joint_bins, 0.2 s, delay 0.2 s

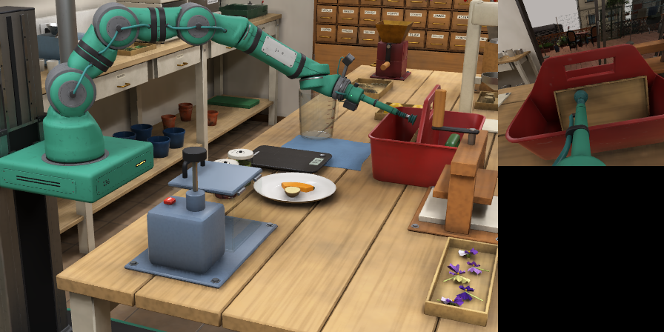R joints -41 38 41 41 -111 47 105, 862 438 119, 95 -2 -31, -2 -100 0, 40. Torso joints 530. Camera 1154 -1427 612, -37 87 -32, 92 39 0

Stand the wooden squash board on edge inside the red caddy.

126 101 137 146 129 130 127 255 128
